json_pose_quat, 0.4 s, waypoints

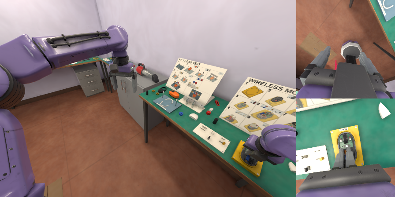R 448 -391 865, 30 -24 -92, -62 -78 0, 9. L 528 229 1083, 0 0 -100, 0 -100 0, 94. Base. Camera 134 20 1336, 78 18 -59, 22 -97 0
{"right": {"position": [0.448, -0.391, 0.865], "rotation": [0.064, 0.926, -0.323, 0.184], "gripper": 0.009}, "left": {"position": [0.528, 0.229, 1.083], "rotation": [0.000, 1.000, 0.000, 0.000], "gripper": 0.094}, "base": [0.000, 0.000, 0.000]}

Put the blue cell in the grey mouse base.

{"right": {"position": [0.449, -0.391, 0.852], "rotation": [0.062, 0.927, -0.323, 0.178], "gripper": 0.000}, "left": {"position": [0.529, 0.229, 1.083]}}
